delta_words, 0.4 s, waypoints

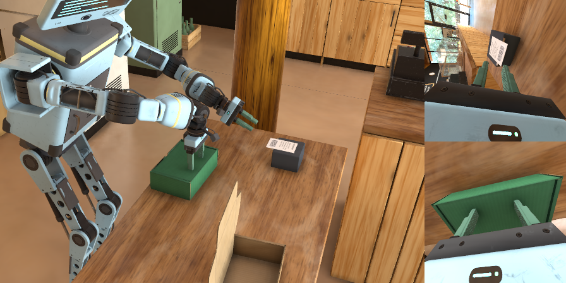R -24 1057 1552, 1 100 0, -39 0 -92, 80. L 197 1006 1745, 85 43 -31, -40 90 16, 30. Base. Camera 1148, 2 53 85, 100 -4 0

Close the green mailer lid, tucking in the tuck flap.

R left 2 up 6 near 2 tipleft 1 close 3 L right 15 down 15 near 5 tipaway 0 B500500500
